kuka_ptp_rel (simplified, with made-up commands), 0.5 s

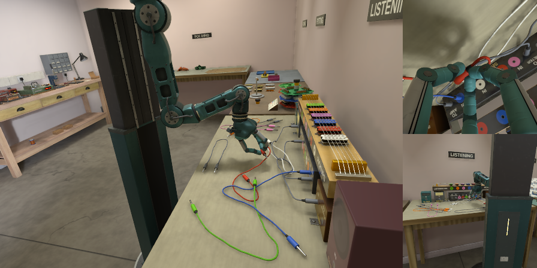R joints -33 -3 113 -8 -114 -14, 380 188 72, 47 34 -81, 54 62 57, 6, tips 0 -17 153, 6 3 149, -8 5 150. Torso joints 811. Base. Camera 705 -618 505, -57 73 -38, 81 58 -10

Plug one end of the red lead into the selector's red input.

PTP_REL {A1 -9.11, A2 9.69, A3 -10.50, A4 -20.29, A5 -0.08, A6 -35.27}
GRIP(0.0)
